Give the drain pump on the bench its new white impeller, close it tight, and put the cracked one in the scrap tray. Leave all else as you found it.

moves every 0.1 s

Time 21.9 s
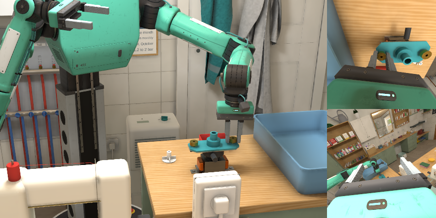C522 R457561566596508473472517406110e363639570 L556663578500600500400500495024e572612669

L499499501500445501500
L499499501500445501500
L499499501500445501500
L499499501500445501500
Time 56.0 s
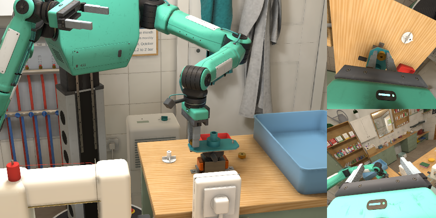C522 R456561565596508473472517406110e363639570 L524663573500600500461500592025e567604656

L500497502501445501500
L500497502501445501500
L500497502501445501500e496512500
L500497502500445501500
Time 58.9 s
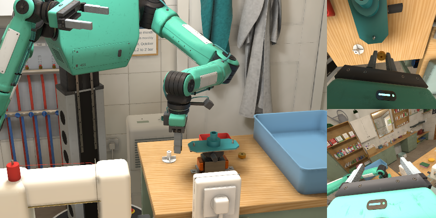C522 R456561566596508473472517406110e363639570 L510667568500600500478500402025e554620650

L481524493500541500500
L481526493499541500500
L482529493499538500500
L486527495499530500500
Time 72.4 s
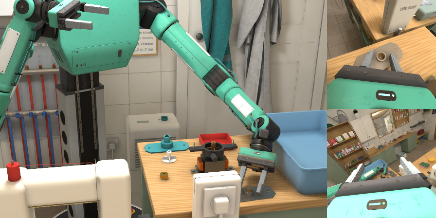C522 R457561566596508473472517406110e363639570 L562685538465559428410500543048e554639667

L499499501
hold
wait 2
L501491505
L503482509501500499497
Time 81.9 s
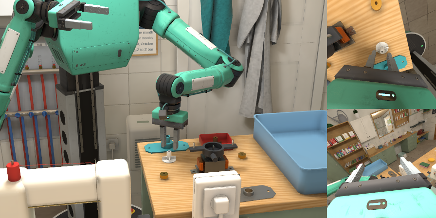C522 R456561566596508473472517406110e363639570 L505676594500600500410500544033e561630667

L498507500
hold
hold
hold
hold
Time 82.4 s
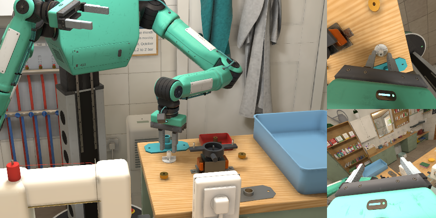C522 R456561566596508473472517406110e363639570 L504678593500600500410500544033e561631667

hold
hold
L501500502
hold
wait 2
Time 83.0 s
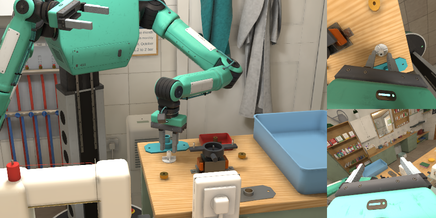C522 R456561566596508473472517406110e363639570 L504679594500600500410500544033e561631667

L501503503
L503507505500500501500
L502510504
L501509502
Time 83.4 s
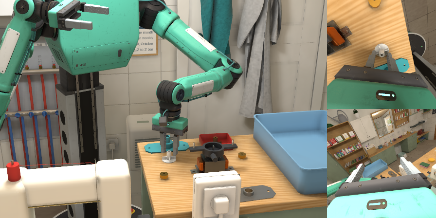C522 R456561566596508473472517406110e363639570 L505681595499600500410499544033e561632669

L500506501
hold
hold
hold
L500499502500500500467
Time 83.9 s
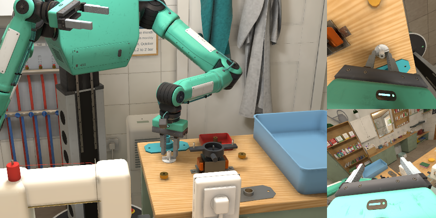C522 R456561566596508473472517406110e363639570 L505683595499600500410499544033e561632669

hold
L500499501
hold
hold
hold
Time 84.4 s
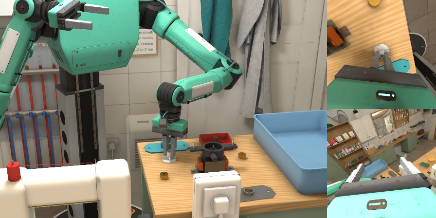C522 R456561566596508473472517406110e363639570 L505683595499600500410499544014e561632669

L500486501e500498497
L503472500e503493495
L510462496
L520457491500499500500
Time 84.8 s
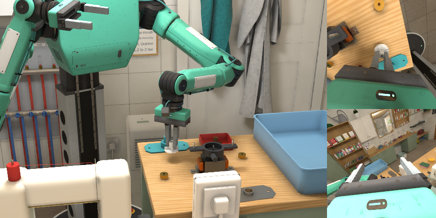C522 R456561566596508473472517406110e363639569 L508671593499600500410499544014e563629668

L530460485
L538469481500499500500
L543477478500498499500
L545483478
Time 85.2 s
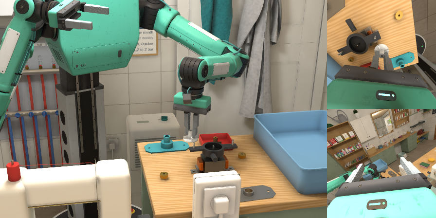C522 R457561566596508473472517406110e363639569 L525659584500600500409500541014e567620666

L545489478499499500500
L540495480499499500500
L526503487
L513508494
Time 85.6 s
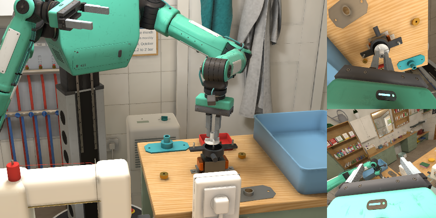C522 R457561566596508473472517406110e363639569 L540658576499600500409499540014e568615664

L504507499
hold
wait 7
L499499501
hold
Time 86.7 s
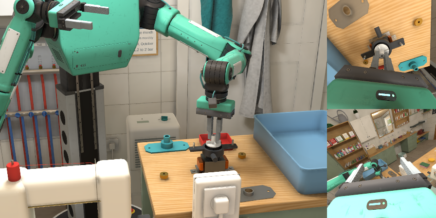C522 R457561566596508473472517406110e363639569 L540660576500600500409500541014e568616665

L499499501
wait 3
L500501501
L500504502
L500505502
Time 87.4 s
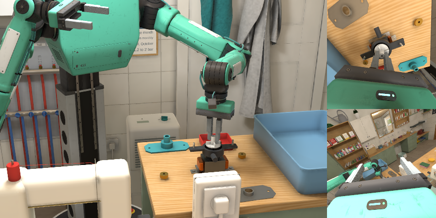C522 R457561566596508473472517406110e363639569 L540661576500600500409500541014e568616665

L500505502
L500505501
L500508501
L500510501
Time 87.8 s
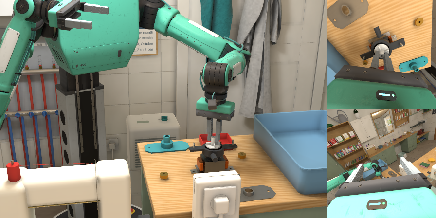C522 R456561566596508473472517406110e363639570 L540661576500600499409500541014e568616665

L500513501
L500515501
L500516501
L500515501
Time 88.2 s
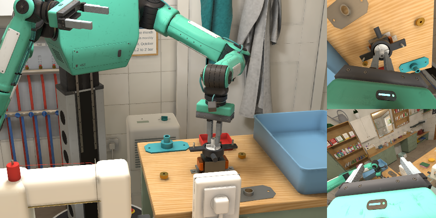C522 R456561566596508473472517406110e363639570 L540663576500600499409500541014e567617665

L500515501
L500516501
L500515501
L499515501
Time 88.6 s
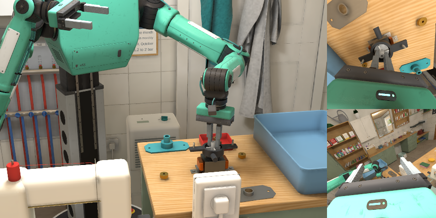C522 R456561566596508473472517406110e363639570 L540666576500600499409500541014e567618665

hold
hold
hold
L500505501
L499499501
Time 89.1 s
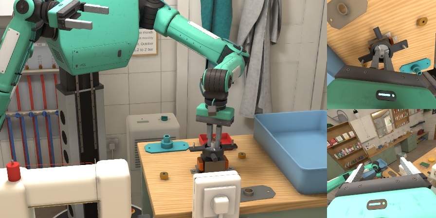C522 R456561566596508473472517406110e363639570 L540666576500600499409500541014e567618665

L499498501
hold
hold
hold
hold
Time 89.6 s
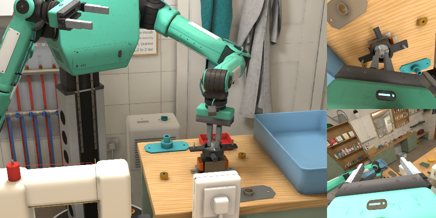C522 R457561566596508473472517406110e363639569 L540666576500600500409500541014e567618665

L499498501500500500520
hold
hold
hold
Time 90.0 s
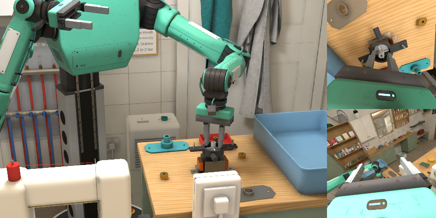C522 R456561566596508473472517406110e363639569 L540666576500600500409500541034e567618665

hold
hold
hold
L500490502
L501481501
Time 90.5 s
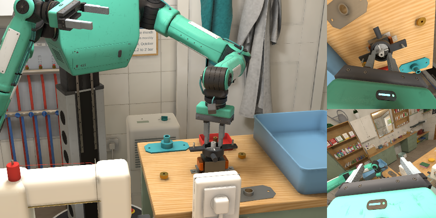C522 R457561566596508473472517406110e363639569 L540663576500600499409500541034e568617665

L508480494497500502500
L515486487492500504505
L526494477485500507500
L535501468479501510504
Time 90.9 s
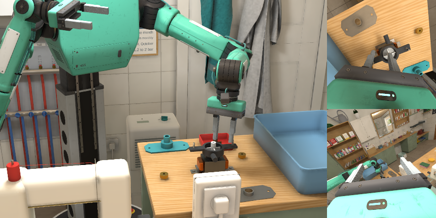C522 R456561566596508473472517406110e363639569 L546658570494599488409499541039e569616667

L538508464475501512500
L535512462472501512505
L530519461470500513500
L521526463471500512500
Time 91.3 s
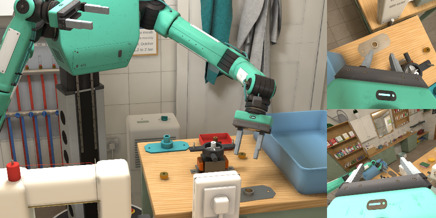C522 R457561566596508473472517406110e363639569 L562665551473581447410498543048e568624673

L510534468474500510500
L501536473478500508500
L496531481486499506500
L495520489493499503500
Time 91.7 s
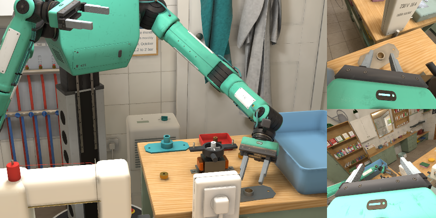C522 R457561566596508473472517406110e363639569 L563679540465561429410499543048e559637670

L496510496
L498502500498500500500
L499499501499500500500
hold
hold
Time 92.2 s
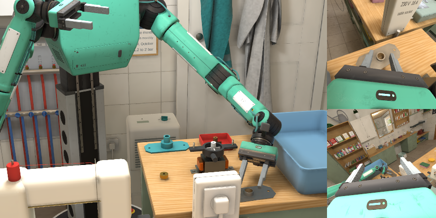C522 R457561566596508473472517406110e363639569 L562681540465559427410500543048e557638669

hold
L499499501
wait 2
L499504500
L498508498
